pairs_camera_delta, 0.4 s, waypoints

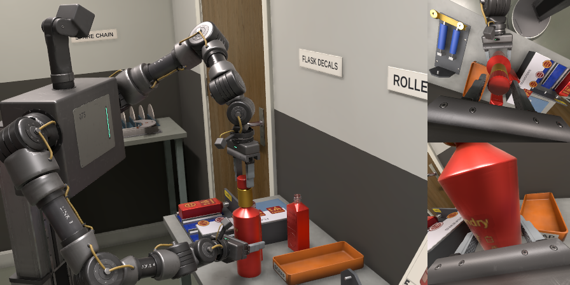R 111 301 1671, 72 -4 70, 69 16 -70, 77. L 90 111 1608, 6 96 28, -46 -22 86, 54. Base. Camera 1738, -7 -96 -28

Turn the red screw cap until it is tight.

R: position x=+0 y=+0 z=+0 rotation rx=-0.1 ry=+0.0 rz=+0.1 grip=-7 | L: position x=+0 y=+0 z=+0 rotation rx=-2.9 ry=-47.6 rz=-14.0
